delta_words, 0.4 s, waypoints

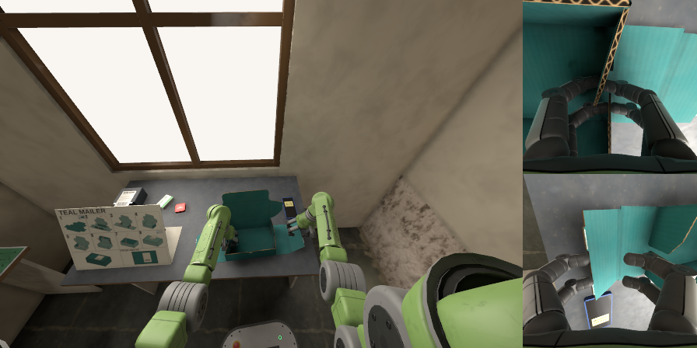R 169 819 411, -33 94 -4, -94 -33 -12, 42, tips 19 -33 130, 18 25 129, -18 25 129, -18 -32 130. L -169 857 375, 0 100 -1, -99 0 -14, 0, tips 16 -7 135, 18 -20 141, -18 -7 129, -18 8 129. Base. Camera 868, 0 70 71, 100 0 0

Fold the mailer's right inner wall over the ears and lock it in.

R right 20 down 20 away 2 tipright 2 close 3t500504500i500502501m500502501r500505499 L right 1 down 11 near 4 tipaway 0t501486488i500512498m500507497r500493497 B500500501
